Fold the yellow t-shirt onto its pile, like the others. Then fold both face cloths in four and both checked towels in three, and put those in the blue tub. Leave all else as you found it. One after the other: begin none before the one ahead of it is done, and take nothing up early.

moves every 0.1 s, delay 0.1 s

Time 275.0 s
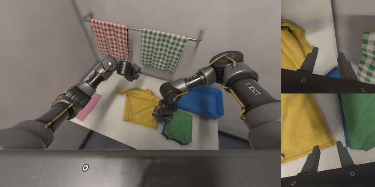C556 R533669309495600502590505457038e586570327 L502644380537579549568441544045e425604312 E500556

L527521447498529506500e491484510
L523515449498527507500e496479514
L519508452499526508500e501474516
L512505455499524509500e503470517
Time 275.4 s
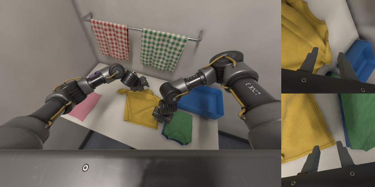C556 R533669309495600502590505457038e586569327 L513651359545584530585450514045e423596317 E500556

L504507457499522510500e504470516
L494510460498520511500e504470515
L485511463497518511500e504471513
L478511467497516512500e503473511
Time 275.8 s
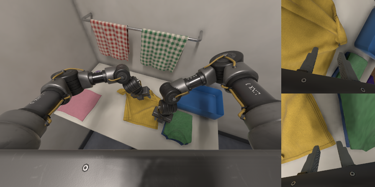C556 R533669309495600502590505457038e586570327 L510656341537591515593464489045e424584323 E500556

L474511472497514512500e504473510
L471510475496512512500e504474509
L470509479496509512500e503478507
L469507483497508511500e503479506
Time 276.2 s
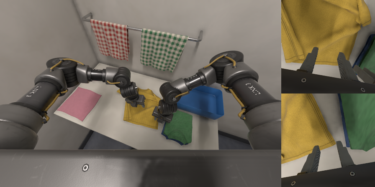C556 R533669309495600502590505457038e586569327 L498661329522597505594480474045e425573327 E500556

L470505486497507510500e502481505
L472504488497505509500e501486503
L476503491497504508500e501489502
R500500500 L480502493498503506500e502490502
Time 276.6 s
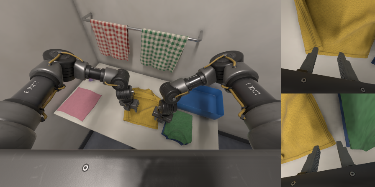C556 R533669309495600502590505457038e586570327 L486664324509600500594491467045e425567328 E500556

L486501495499502504500e501491502
L492501497499501503500
L497500499
L499500500
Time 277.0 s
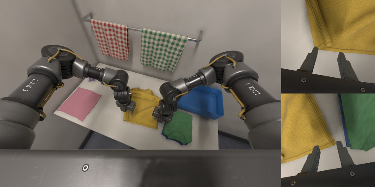C556 R533669309495600502590505457038e586570327 L482664322505600498594495465045e425565329 E500556

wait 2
R499501499500499500500 L500501500500498500500
R498502498499498499500 L500502500500495501500
R497503496499496499500 L500504500500491501500
R496504496500495499500 L500506500500489501497
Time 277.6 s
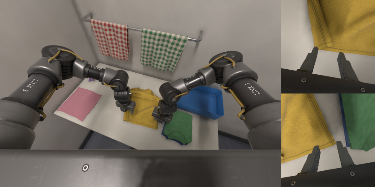C556 R532670308496600501591504459038e584570328 L482665323504600498595496470045e426566328 E500556

R496507496500494499500 L499509500500488501500
R496509496500494498503 L499511500500486501500
R496510496500494498500 L500513500500485502500
R497511496500494499500 L500515500501486502500
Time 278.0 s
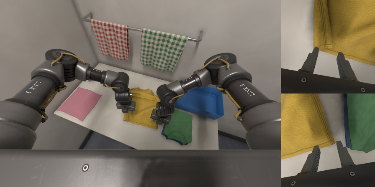C556 R530673306498600500594502467041e580573328 L481669323503600499599497490042e427571328 E500556

R498513497500494499500 L500516500501486502500
R499514498500494499500 L500516499500486502500
R499515499500496499500 L500518500500490501500
R500515500500498499500 L499520500500495500500
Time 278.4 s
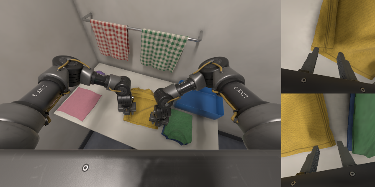C556 R530679305500600500597500476041e578578326 L481676323500600500599500511042e429577326 E500556

R500516501 L499520500
R500516500 L500519500
R500513499 L501516500
R500510500 L501512499
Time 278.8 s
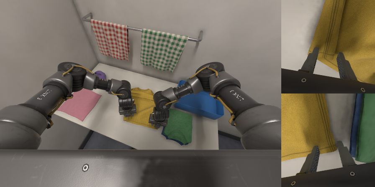C556 R530686305500600500597500477041e577583325 L481685323500600499599500513042e430583324 E500556

R500505500 L500506500
hold
hold
R500500500
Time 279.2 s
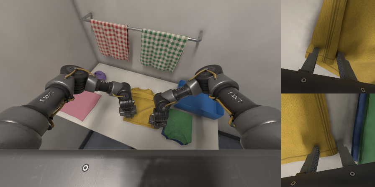C556 R530688305500600500597500477041e577584324 L481687323500600500599500513042e430584324 E500556

hold
L500500500500500500494
L499500500
L498500499500500500490
L498500499
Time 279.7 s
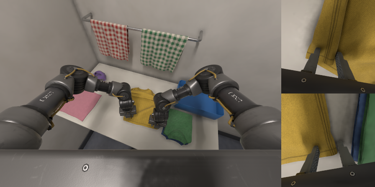C556 R530688305500600500597500477041e577584324 L481687323500600500599500513032e430584324 E500556

L498500500500500500492
L498500500
L498500499500500500494
L498500499
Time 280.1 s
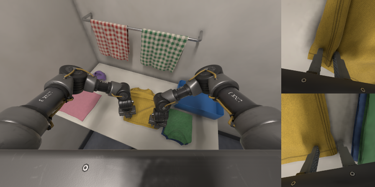C556 R530688305500600500597500477041e577584324 L480687322500600500599500513018e429584324 E500556

L498500500500500500494
L498500500
L498500500500500500496
L498500499
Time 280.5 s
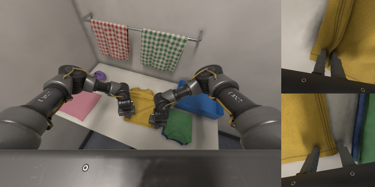C556 R530688305500600500597500477041e577584324 L479687322500600500599500513006e428584324 E500556

L498500499500500500495
L498500500
L498500500
hold
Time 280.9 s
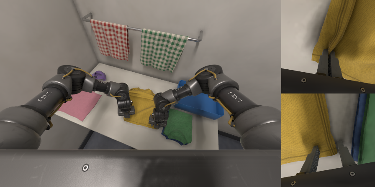C556 R530688305500600500597500477041e577584324 L478687322500600500599500513003e427584324 E500556

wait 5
R500501500
R500502500
R500503499
hold
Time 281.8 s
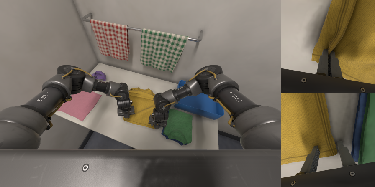C556 R530688305500600500597500477041e577584324 L478687322500600500599500513003e427584323 E500556

R500502500
hold
hold
R500502500499500500495
R499502500
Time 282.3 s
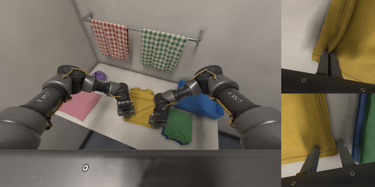C556 R530688306500600500597500477041e577584324 L478687322500600500599500513003e427584324 E500556

R499502500500500500489
R499502500
R499502500500500499494
R498502500
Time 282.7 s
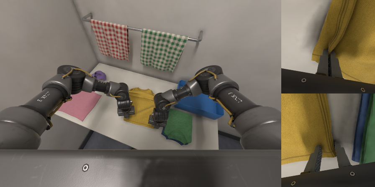C556 R529688306499600500597501477024e577584324 L478687322500600500599500513003e427584324 E500556

R499502500500500499494
R498503500
R499502500500500500494
R498502500
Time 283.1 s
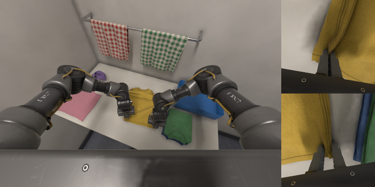C556 R528688306500600500597500477012e576584324 L478687322500600500599500513003e427584324 E500556

R499502500499500500496
R498502500
R498502501500500499495
hold
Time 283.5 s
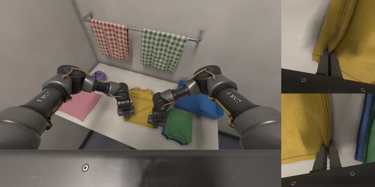C556 R527688306500600499597500477004e575584324 L478687322500600500599500513003e427584324 E500556

R499502500
hold
hold
hold
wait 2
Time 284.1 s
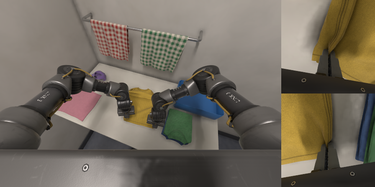C556 R527688306500600500597500477003e575584324 L478687322500600500599500513003e427584324 E500556

R499500500 L499496500500501500500
R499497500500501500500 L499491499500502500500e501490504
R499494500 L498487499500504500500e499487505
R499490500500501500500 L496484500501506500500
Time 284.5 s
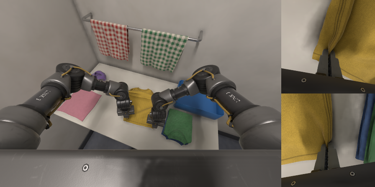C556 R527687306500600500597500476003e575583325 L478684322500600500600500510003e427580325 E500556

R499487500501501501500 L494483499500507500500
R499486500501501501500 L492484499500508499500
R499486500500501502500 L490486499500508498500
R498485500500500502500 L487487500499509497500
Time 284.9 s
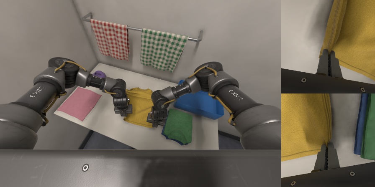C556 R526681306498600500597502475003e576580326 L474677322502600500600498499003e421575326 E500556

R498485500501500503500 L484489500499509497500
R499486500502500503500 L481490501499509497500
R500487500501500503500 L480492500499508497500
R499488500501500502500 L481494500499508497500
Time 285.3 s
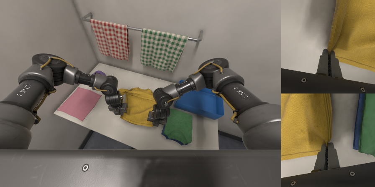C556 R526675306494600502597507475003e579576327 L467672322506600498599494486003e411570324 E500556

R499491500501500502500 L485496501499506498500
R500494500 L489498500500504499500
L493499500
R501499500 L497500500500501500500
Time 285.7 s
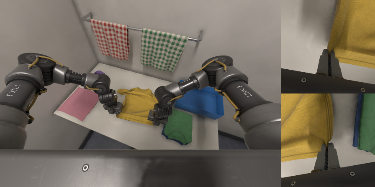C556 R525672306492600503597508475003e581574327 L462671322508600498597492479003e404569322 E500556

hold
hold
hold
hold
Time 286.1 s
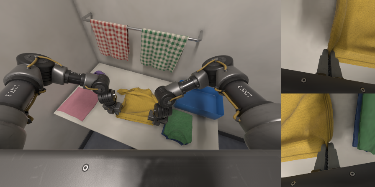C556 R525672306492600503597508475003e581574327 L461671322508600497597491479003e404569322 E500556

R500497500500503501500 L500498501499498500500
R499494500499506501500 L501495502499496500500
R499491501499509502500 L501491504499494499500
R499489501499512502500 L500489506498492499500
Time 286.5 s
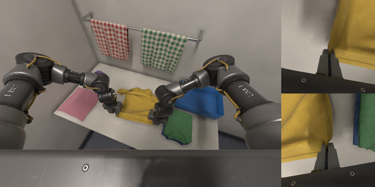C556 R525670306490599503594510467003e582573327 L462669323509600497598490485003e403568322 E500556

R499486501499515503500 L500486507498490499500
R499484502498516503500e507489501 L500484508498489498500
R499483504498516503500e507486502 L501483508497489498500
R499482504498517503500 L500483509497489499500
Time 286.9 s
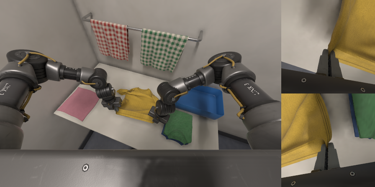C556 R525663308487599504584513447003e585569328 L462663326512599495599488501003e401564322 E500556

R499482504499517503500 L500482510498488499500
R499481505499516503500 L501481510498488498500
R499480505498516503500 L500481510497489498500
R498479506498517503500 L500480511497489498500e496484500
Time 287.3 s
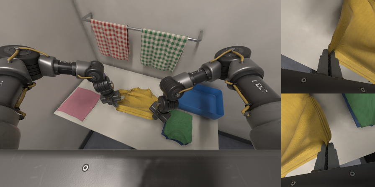C556 R524655310483598505567515427003e588563328 L462655331516598493597485518003e398559321 E500556

R499480506498517503500 L500480511497488499500e497485500
R499479507499517503500 L500479511498488499500
R499478507499516502500 L500478511498487499500
R499477508500516502500 L500477512499485498500
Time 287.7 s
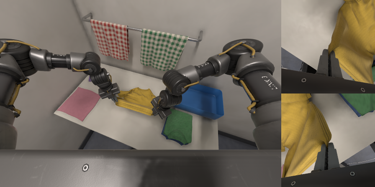C556 R523646313480598508546516413003e590556328 L462646335519598493592484536003e396553321 E500556

R499475509500517501500 L500476513499483498500
R499474511500517501500 L499475513499483499500
R499473514501517501500e495472501 L499473515500483499500
R500473515501517501500e496471500 L499473515500484499500
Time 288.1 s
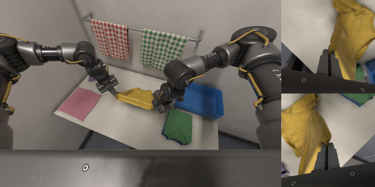C556 R523635318481597514522518404003e589546329 L462635341523597497579483558003e393548319 E500556

R500472516500517501500e497470498 L500471516500484499500
R500471517500517501500e500472497 L500471516499483499500
R501471517500516501500 L499471516499483499500
R501471518501517501500 L499470517500483499500
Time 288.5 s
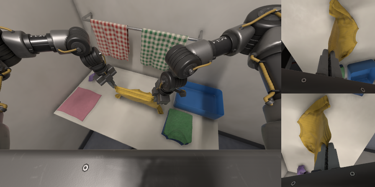C556 R523621325483597518497518402003e589533328 L462622348525597503562482576003e392541318 E500556

R502472518501517501500 L500472517500483499500
R502471519501517501500 L501471517500483499500e505482500
R502472518502514500500e497466492 L501473517500486499500e504482500
R502473518503510499500e496464491 L501473518502490498500
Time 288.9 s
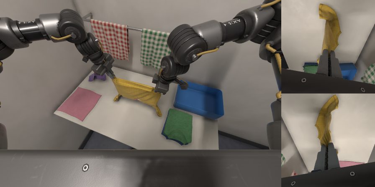C556 R523610333487596524473520406003e588522325 L462610356526596508542481589003e393534318 E500556

R502472518504506499500e496470490 L502471518504494498500
R502470519505504499500 L502470519505496498500
R503469519506504498500e498475490 L502470520506496498500
R504469520506504498500e495468486 L503469521506496497500
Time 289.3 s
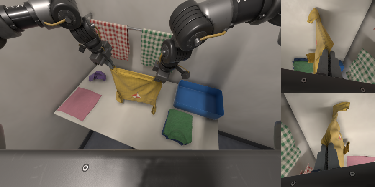C556 R524597341490594532467527410003e588510321 L463597364528594517534474590003e394528317 E500556

R504469520506503498500e495470486 L503468521506497497500
R503469521507503498500e497478489 L502469521506497497500
R504472521506503498500e498484491 L503472521506497498500
R505474523506503498500e498486492 L505474523506497498500
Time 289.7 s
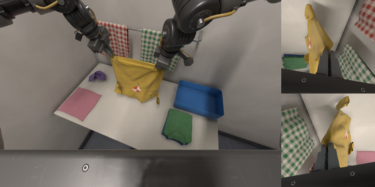C556 R525584351494591540464536414003e587500316 L464584373531591526529465589003e396523317 E500556

R507477524506503498500e496485491 L506477524506497498500
R507480524506503498500e494482489 L506480524506496497500
R508484524507504498500e495486492 L507484524506496497500
R509487525507503498500e497494496 L508488525506497498500
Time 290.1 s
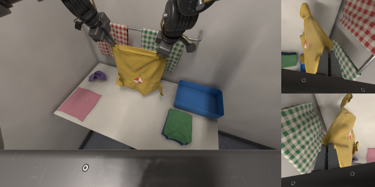C556 R528575361498587548461544419003e584494312 L467575384533588535523457587003e400519318 E500556

R510491527506502498500e499500500 L509491527507498498500
R512494529506502498500e499502502 L511493529507498498500
R512496529506502498500 L511495529506498498500
R511498526506501497500 L510497527505498498500
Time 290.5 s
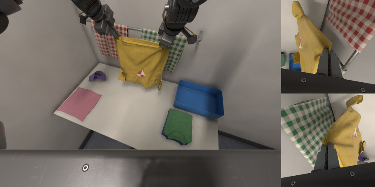C556 R533572373502583556460552424003e584494312 L471572396535583543520449584003e406520320 E500556

R508499520505501498500 L507498521505499498500
R506499515504501499500 L504499515504499499500
R503499507502501499500 L501500507
R501500502
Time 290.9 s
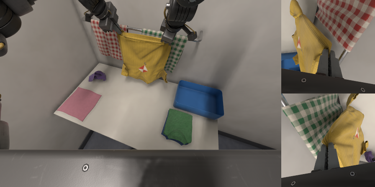C556 R535571380504580560460556427003e584496313 L474572402536581547518445581003e410521322 E500556

hold
hold
L500500500
hold
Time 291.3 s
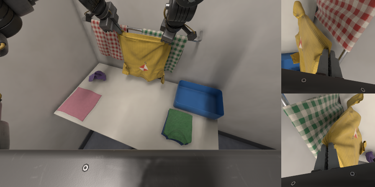C556 R535572380504580560460556427003e584496314 L474572403536580547518444581003e410521322 E500556

R501500499
hold
hold
hold
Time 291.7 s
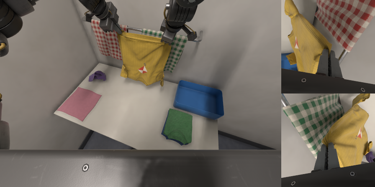C556 R535572380504580560460556427003e584496314 L474572403536580547518444581003e410521322 E500556

R500505500 L500505500
R500511499 L500510500501500500500
R499517498 L499516499
R498520495499500500500 L498519496500500500500
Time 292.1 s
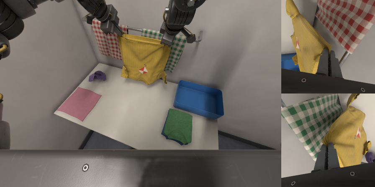C556 R535576380504580560460556427003e584499315 L474576402536580548518444581003e409524323 E500556

R495520487498499500500 L495520488499500500500
R493520479498499501500e497504503 L492520480498500501500
R492520476498500501500e495503503 L490520476498500501500
R492520476498500501500e494505504 L490520476498500501500
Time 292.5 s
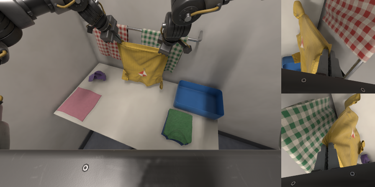C556 R532585372502582558460554425003e583501317 L471585395536582546518446582003e402529321 E500556

R492521478497500500500 L491520478498500501500
R493521479497500500500 L492521479497501501500
R493521480497500501500 L492521479497501501500
R492521479497499501500 L492521478497501501500e486506494
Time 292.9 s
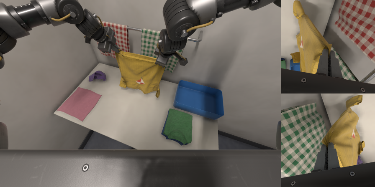C556 R529594363501584554460550423003e580505319 L468594386535584542520449584003e395533319 E500556

R492520478498499501500 L492521478498500501500
R493520478498500501500 L491520478498500502500
R493521478497499500500 L491521478497501502500
R493521479497498500500 L491521479497502502500
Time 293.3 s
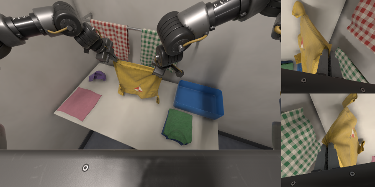C556 R525603354499586551461547421003e575509322 L464603377534586539521453585003e390537317 E500556

R493522479496496500500e490510505 L492522480497504502500
R492522479496495499500 L491522480497506503500
R493521479496494499500 L492521479497507503500
R493521479496493499500 L492521478498507504500
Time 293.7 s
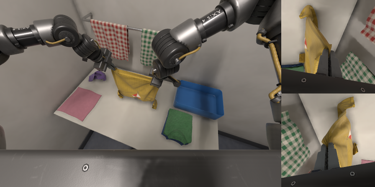C556 R522613345496589546467543416003e571514325 L461613367534588532530457585003e386541315 E500556

R493521480496493499500 L492521479498507504500
R493521479495493499500 L492521480497506504500
R492521479495493500500 L492521480497506503500
R492521479496493500500 L492521480497507503500
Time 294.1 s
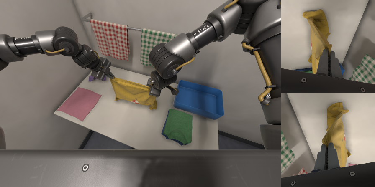C556 R519622336492591540476537410003e568521327 L458622359532591526540462583003e383545313 E500556

R493522479496494499500 L492522479497507504500
R493522479496494499500e489516504 L492521479497507504500e497505498
R493522479495493499500e489515503 L492522479497507504500
R493521480496493499500e492518504 L492521480498507503500
